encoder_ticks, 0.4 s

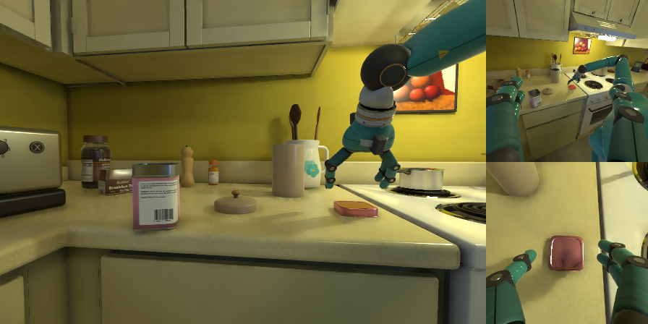R joints 70 123 -63 125 -109 62 -12, 410 -549 72, 39 -42 -82, -65 -75 8, 94, tips 0 -56 146, 12 55 147, -12 55 147. L joints 45 81 40 144 -58 47 -69, 260 115 395, 34 -94 -7, -94 -34 3, 126, tips 0 75 145, 12 -74 147, -12 -74 147. Torso joints 439. Camera 176 -55 132, 79 -61 -4, -61 -79 0
2840,3447,1330,3472,804,2750,1907,94,0,-56,146,12,55,147,-12,55,147,2564,2966,2504,3684,1391,2581,1261,126,0,75,145,12,-74,147,-12,-74,147,439

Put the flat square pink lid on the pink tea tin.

2799,3407,1296,3458,727,2705,1952,95,0,-57,145,12,55,146,-12,55,146,2564,2966,2504,3684,1391,2581,1261,126,0,75,145,12,-74,147,-12,-74,147,439
